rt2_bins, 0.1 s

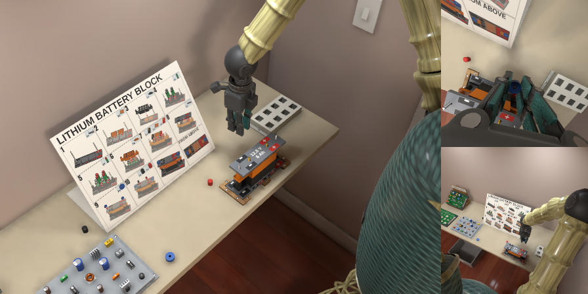R 603 -221 972, 0 -1 -100, -18 -98 1, 20. Camera 238 683 1964, 28 -60 -75, -91 -42 0

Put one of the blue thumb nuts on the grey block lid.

0 122 143 134 128 128 153 231
